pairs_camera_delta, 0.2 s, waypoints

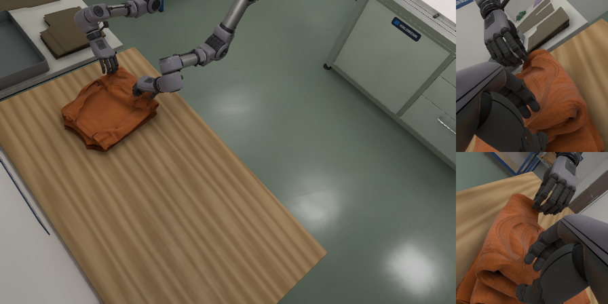R -526 -377 1595, -9 67 74, 71 56 -42, 27, tips 15 26 124, 22 68 125, 5 68 126, -13 68 122, -33 69 109. L -355 -252 1548, -34 47 82, 79 62 -3, 28, tips 15 -25 124, 22 -69 125, 5 -68 125, -13 -68 122, -33 -70 109. Base. Camera 1362, 16 -53 -84

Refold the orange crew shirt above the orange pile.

R: position x=+1 y=-8 z=-14 grip=+13 thumb thumb_x=+0 thumb_y=-6 thumb_z=+0 index index_x=+1 index_y=+7 index_z=+0 middle middle_x=+0 middle_y=+6 middle_z=+0 ring ring_x=-1 ring_y=+6 ring_z=+0 little little_x=-1 little_y=+6 little_z=+0 | L: position x=+2 y=-6 z=-14 grip=+12 thumb thumb_x=+0 thumb_y=+6 thumb_z=+0 index index_x=+1 index_y=-5 index_z=+0 middle middle_x=+0 middle_y=-6 middle_z=+0 ring ring_x=-1 ring_y=-6 ring_z=+0 little little_x=-1 little_y=-5 little_z=+0
